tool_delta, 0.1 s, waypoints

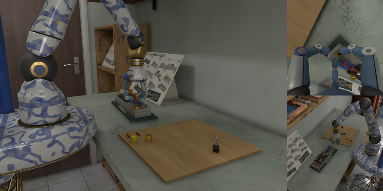R -29 255 939, 0 100 0, -56 0 83, 31, tips 0 -23 132, 20 12 133, -20 11 133. Base. Camera 351, 0 24 97, 100 1 0

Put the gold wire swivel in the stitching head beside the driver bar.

R541407517501501534499t500501500i499500500m500500500 B500500500
